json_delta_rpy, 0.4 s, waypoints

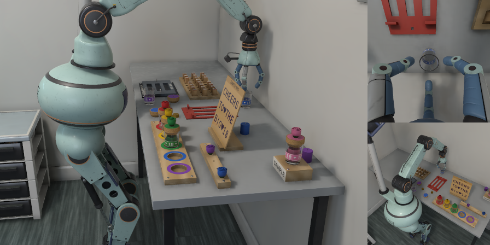R 579 19 96, 0 0 -100, 51 86 0, 67, tips 0 -41 146, 36 21 147, -36 21 147. Base. Camera 41 -1601 594, 15 92 -37, 99 -16 1

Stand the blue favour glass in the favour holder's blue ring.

{"arm": {"position": {"x": -2.3, "y": 0.3, "z": -28.3}, "grip": 0.48, "thumb": {"thumb_x": 0.0, "thumb_y": -0.2, "thumb_z": 0.0}, "index": {"index_x": -0.3, "index_y": 0.1, "index_z": 0.0}, "middle": {"middle_x": 0.1, "middle_y": -0.2, "middle_z": -0.1}}, "base": {"forward": -0.2, "left": -0.1, "turn_left": 0.0}}
